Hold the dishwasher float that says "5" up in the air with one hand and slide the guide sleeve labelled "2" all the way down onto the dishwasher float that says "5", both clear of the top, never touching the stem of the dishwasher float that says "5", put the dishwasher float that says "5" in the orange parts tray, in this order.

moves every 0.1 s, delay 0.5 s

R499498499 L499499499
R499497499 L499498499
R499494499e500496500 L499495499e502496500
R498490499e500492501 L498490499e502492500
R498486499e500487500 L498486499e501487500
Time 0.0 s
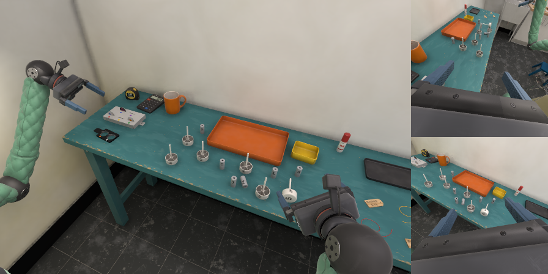C542 R559621340500542591592464516110e526706235 L395630442586546479474504403110e300707400

R498483499e500485500 L498483499e501484500
R499479500e500480500 L499479500e502480500
R499475500e501477501 L499476500e502477501
R499472499e503474501 L499473499e502475502
R498471499e504474501 L498471499e503475503
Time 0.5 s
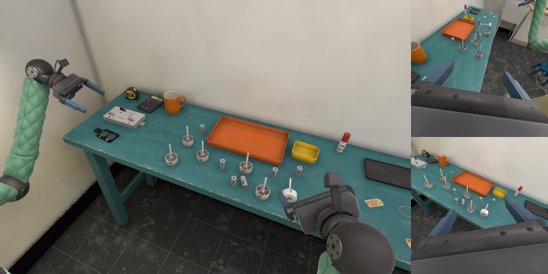C542 R559619340500542591592464516110e526703235 L395627442586546479474504403110e300704400

R499473499e502475501 L498473499e503476502
R499475499e501477501 L499475499e502477501
R499476499e501477501 L499476499e501477500
R498475499e501477500 L499476500e502477501
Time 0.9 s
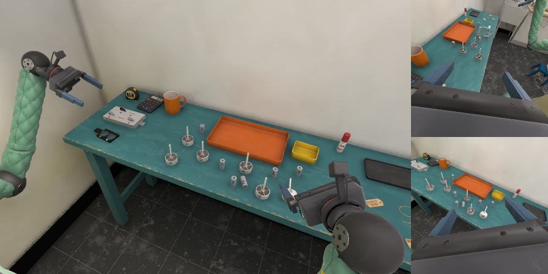C542 R559610340500542591592464516110e526694235 L395619442586546479474504403110e300695400

R498477499e500478500 L498478500e502479500
R498476499e501478501 L498477499e502479500
R499477499e500478501 L498477499e502479500
R499477499e500478500 L499478499e502478500
